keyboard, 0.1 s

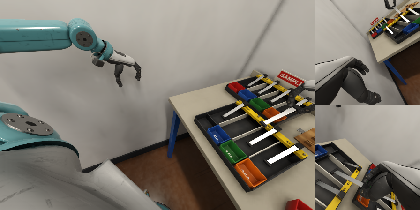R 498 314 290, 0 100 0, -33 0 94, 16, tips 16 30 124, 21 61 125, 4 61 126. L -122 304 436, 0 100 1, -80 1 -60, 69, tips 16 -5 124, 21 -88 125, 4 -89 126. Base. Camera 486, 0 72 69, 100 0 0

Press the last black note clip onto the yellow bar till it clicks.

R> x15 B 0 13 0.6
